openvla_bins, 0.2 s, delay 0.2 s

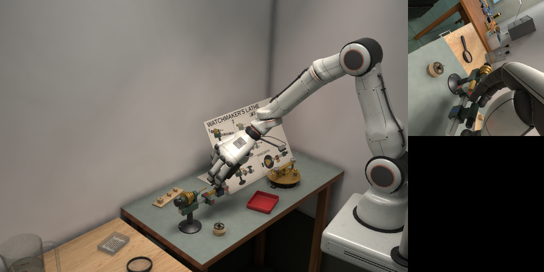R 70 159 1654, -37 72 59, -67 23 -70, 57, tips 21 27 176, 34 105 178, 9 106 178, -14 57 92, -30 55 83. Camera 978, 0 -91 -42

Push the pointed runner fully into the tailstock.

129 128 128 128 129 128 107 128 128 128 128 128 128 128 128 128 128 128 128 128 128 128
